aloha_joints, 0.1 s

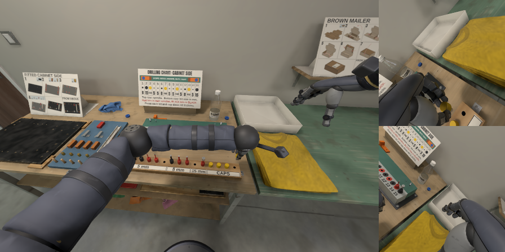R joints 1 113 13 108 108 -59 13, 480 -400 337, 0 0 -100, 98 17 0, 96, tips 15 -12 123, 21 106 124, 4 106 125, -13 107 122, -28 104 102. L joints 79 -9 -86 88 44 -81 69, 462 -217 127, 0 0 -100, -89 46 0, 13, tips 15 -31 124, 21 -59 126, 3 -58 125, -13 -53 122, -27 -55 110. Torso joints 661. Base. Camera 134 -1 580, 75 0 -66, -1 -100 0
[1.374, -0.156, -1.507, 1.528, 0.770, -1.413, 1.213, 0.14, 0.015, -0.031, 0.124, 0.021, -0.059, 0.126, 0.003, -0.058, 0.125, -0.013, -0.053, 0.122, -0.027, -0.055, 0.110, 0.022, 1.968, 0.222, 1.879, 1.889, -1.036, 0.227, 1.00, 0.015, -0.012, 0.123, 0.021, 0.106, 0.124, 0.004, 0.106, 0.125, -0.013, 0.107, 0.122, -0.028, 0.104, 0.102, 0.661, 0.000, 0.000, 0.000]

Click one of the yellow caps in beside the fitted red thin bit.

[1.471, -0.113, -1.510, 1.494, 0.880, -1.360, 1.167, 0.00, 0.017, -0.048, 0.118, 0.020, -0.047, 0.121, 0.004, -0.053, 0.123, -0.013, -0.053, 0.122, -0.027, -0.055, 0.110, 0.017, 1.967, 0.219, 1.883, 1.883, -1.029, 0.231, 1.00, 0.015, -0.012, 0.123, 0.021, 0.106, 0.124, 0.004, 0.106, 0.125, -0.013, 0.107, 0.122, -0.028, 0.104, 0.102, 0.664, 0.000, 0.000, 0.000]
